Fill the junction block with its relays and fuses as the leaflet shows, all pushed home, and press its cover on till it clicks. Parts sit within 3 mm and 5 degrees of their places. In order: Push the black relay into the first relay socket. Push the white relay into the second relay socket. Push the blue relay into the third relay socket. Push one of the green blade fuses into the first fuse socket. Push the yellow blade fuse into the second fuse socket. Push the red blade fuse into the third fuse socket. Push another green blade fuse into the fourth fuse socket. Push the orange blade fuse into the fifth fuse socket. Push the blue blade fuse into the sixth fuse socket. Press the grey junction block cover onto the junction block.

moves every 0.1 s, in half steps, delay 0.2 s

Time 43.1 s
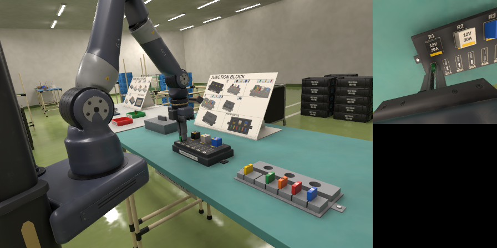C515 R491570454500600500559500419008e459439422

hold
hold
R499494498
R499486498
R502472496
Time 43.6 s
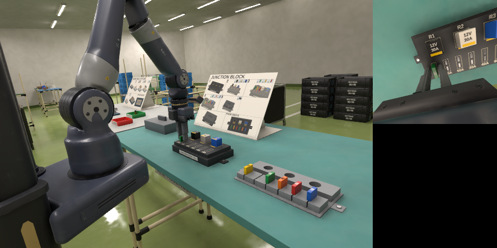C515 R491570454500600499559500419021e459439422

R506462491
R513468480
R523480465
R537490447
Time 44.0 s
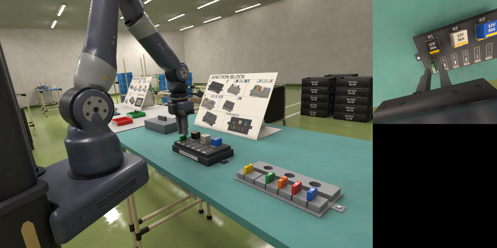C515 R492564453500600500559500419021e456437418

R548498431
R556500418
R559500412
R562500410
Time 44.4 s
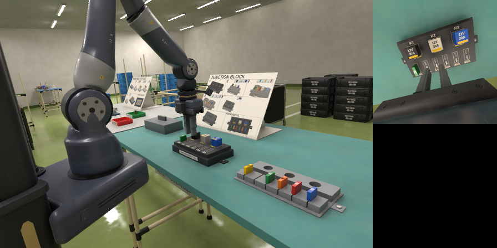C515 R501562440499600500559500419021e457436412

R564500409
R562500410
R564500409
R564500409
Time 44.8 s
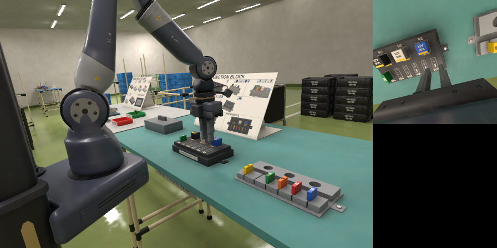C515 R516562418499600501559501419021e465437403

R562502410
R559506415
R553514424
R541524441
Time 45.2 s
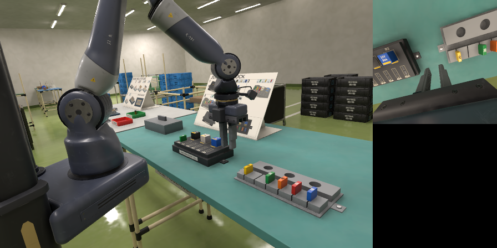C515 R530563399499600501559501419021e473440396

R530528460
R517522477
R507512490
hold
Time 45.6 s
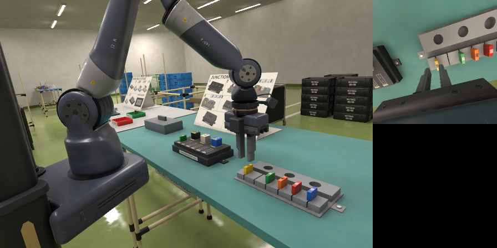C515 R537568390499600501559501419021e480444392

hold
hold
R500508500
R500518500
R498526501
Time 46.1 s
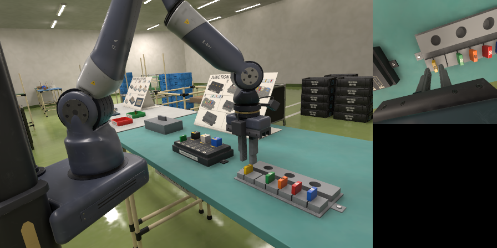C515 R537569389500600500559500419021e482445391

R497528500499500498493
R500520500
R500512500500500500500
hold
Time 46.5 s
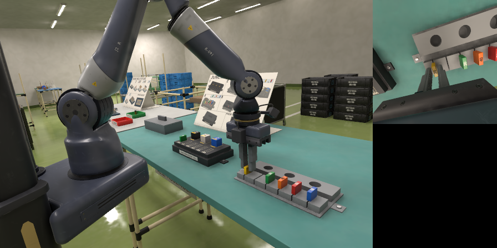C515 R537575389500600500559500419014e485448391

hold
R498498501500500500486
hold
hold
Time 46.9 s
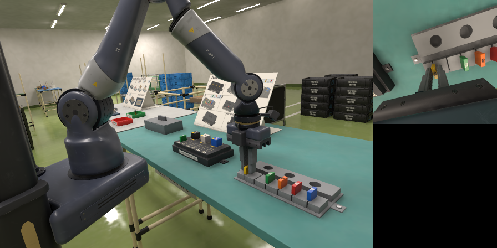C515 R537575389500600500559500419010e486449391

hold
R499498498
R499492498
R498480501
R495456506
R490436513
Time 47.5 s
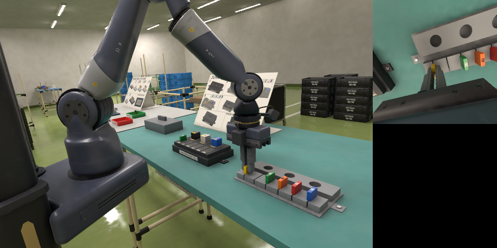C515 R537575389500600500559500419007e486448391

R481434525
R473444538
R463464553
R452486566
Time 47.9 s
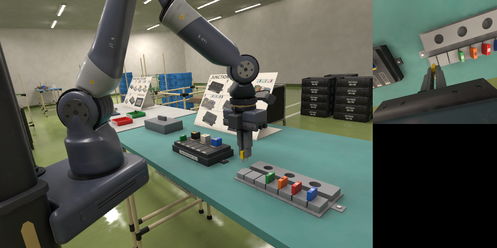C515 R535563392500600500559500419007e477442393

R445498580
R441500585
R438500587
R437500588
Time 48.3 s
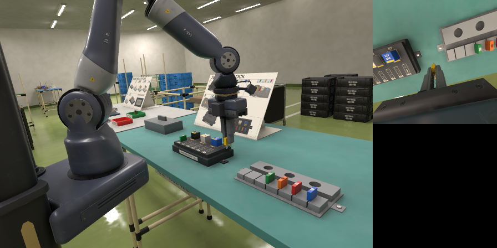C515 R525558406500600499559499419007e467438399

R436500591
R438500590
R441500585
R446502578
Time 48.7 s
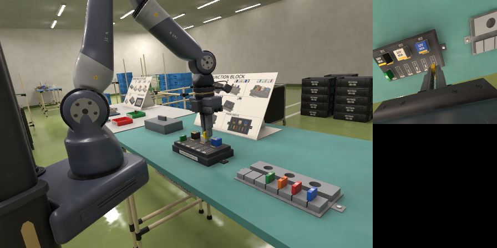C515 R509558428500600499559499419007e458435407

R455508567
R464518552
R475528534
R486532521501500502500
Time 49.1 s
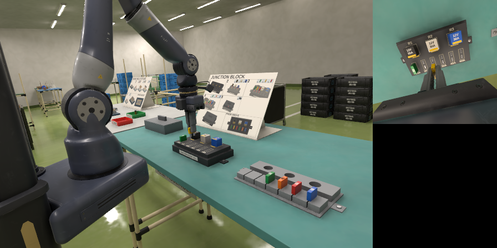C515 R498560444500600499559499419007e455435413

R493524510
R498512504
R500504500
hold
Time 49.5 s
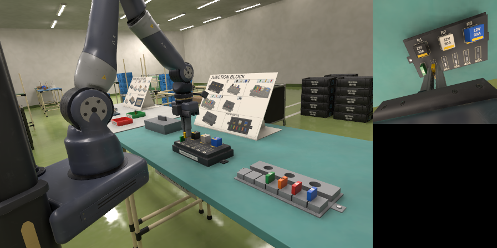C515 R495565448499600499559500419007e458437417

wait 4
R500500497
hold
hold
hold
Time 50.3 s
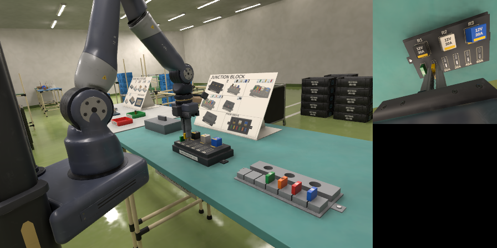C515 R495566448500600499559500419007e458437417

R500502500
R500506500
R500510500
R499512498
R500516500
